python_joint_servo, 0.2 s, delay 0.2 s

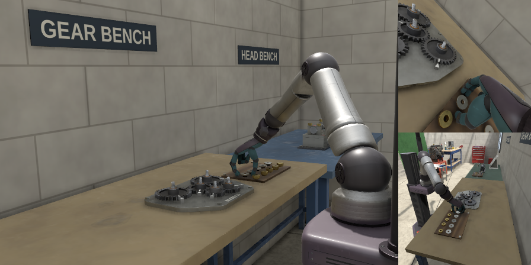R joints 48 48 8 71 36 50 -84, 578 -334 874, 0 1 -100, 94 33 0, 44, tips 15 17 124, 23 76 125, 7 76 125, -10 40 66, -21 39 59. Torso joints 597. Base. Camera -191 924 1241, 61 -78 -14, -79 -61 -3
arm.servo_j([0.831, 0.836, 0.137, 1.232, 0.634, 0.864, -1.462])
arm.gripper.move(0.044)
arm.move_thumb(0.015, 0.017, 0.124)
arm.move_index(0.023, 0.076, 0.125)
arm.move_middle(0.007, 0.076, 0.125)
arm.move_ring(-0.010, 0.040, 0.066)
arm.move_little(-0.021, 0.039, 0.059)
torso.move(0.597)
base.move(0.000, 0.000, 0.000)

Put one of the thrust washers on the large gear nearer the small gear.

arm.gripper.move(0.030)
arm.move_thumb(0.015, 0.024, 0.124)
arm.move_index(0.023, 0.067, 0.126)
arm.move_middle(0.007, 0.067, 0.125)
arm.move_little(-0.021, 0.038, 0.058)
